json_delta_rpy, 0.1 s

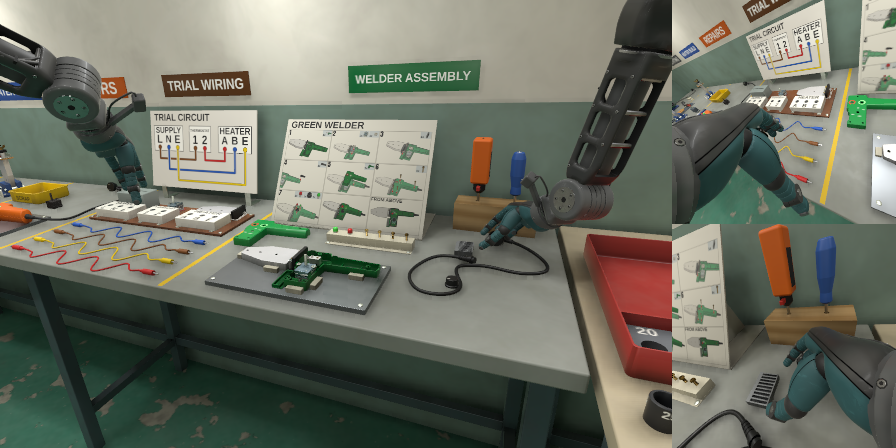R 194 -404 39, 33 61 -72, 88 -47 0, 40, tips 15 9 124, 15 85 125, 7 43 74, -10 40 66. L 223 300 195, 5 -14 -99, -97 -25 -1, 96, tips 15 12 123, 21 -106 124, 4 -106 125, -13 -107 122. Base. Camera -571 6 399, 93 -10 -36, -13 -99 -4

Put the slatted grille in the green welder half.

{"right": {"position": {"x": 3.1, "y": 4.9, "z": -5.2}}}
